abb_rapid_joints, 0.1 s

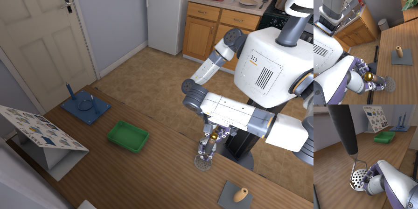R joints 37 9 -93 105 -17 -93 145, 421 112 13, 42 54 -73, 79 -61 0, 0, tips 20 37 123, 17 53 122, 6 44 72, -10 41 64, -22 39 58. L joints 104 24 -103 92 129 -109 -136, 439 118 254, 0 -1 -100, 92 -39 0, 34, tips 15 -23 124, 24 -71 125, 6 -71 125, -10 -40 66, -21 -39 60. Torso joints 673. Base. Camera 829 372 854, -31 -61 -73, -89 45 0
T_ROB_R: MoveAbsJ [37.2,8.8,-93.0,105.3,-17.4,-93.5,145.4], vmax, fine, tool0;
T_ROB_R: g_MoveTo 0.0;
T_ROB_R: Set_thumb [19.7,36.9,122.6];
T_ROB_R: Set_index [17.3,53.4,122.0];
T_ROB_R: Set_middle [6.5,43.6,72.3];
T_ROB_R: Set_ring [-9.6,40.8,64.1];
T_ROB_R: Set_little [-21.5,38.9,58.0];
T_ROB_L: MoveAbsJ [104.2,24.1,-103.4,91.6,128.5,-109.2,-135.7], vmax, fine, tool0;
T_ROB_L: g_MoveTo 33.5;
T_ROB_L: Set_thumb [15.3,-22.5,124.3];
T_ROB_L: Set_index [23.7,-70.7,124.8];
T_ROB_L: Set_middle [5.8,-71.3,124.8];
T_ROB_L: Set_ring [-9.6,-39.9,66.1];
T_ROB_L: Set_little [-21.4,-38.8,59.5];
Set_torso [672.7];
Set_base [0.0,0.0,0.0];

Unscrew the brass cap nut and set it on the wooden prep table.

T_ROB_R: MoveAbsJ [37.0,8.6,-93.2,103.7,-16.9,-92.7,145.5], vmax, fine, tool0;
T_ROB_R: g_MoveTo 9.2;
T_ROB_R: Set_thumb [15.2,30.5,124.4];
T_ROB_R: Set_index [15.2,63.2,125.0];
T_ROB_R: Set_middle [6.5,43.7,71.8];
T_ROB_R: Set_ring [-9.7,40.8,63.5];
T_ROB_R: Set_little [-21.3,38.8,57.9];
T_ROB_L: MoveAbsJ [108.9,20.9,-108.9,93.4,125.6,-109.7,-149.8], vmax, fine, tool0;
T_ROB_L: g_MoveTo 33.3;
T_ROB_L: Set_thumb [15.5,-22.2,124.3];
T_ROB_L: Set_middle [5.8,-71.2,124.8];
T_ROB_L: Set_ring [-9.7,-39.9,66.0];
T_ROB_L: Set_little [-21.2,-38.8,59.6];
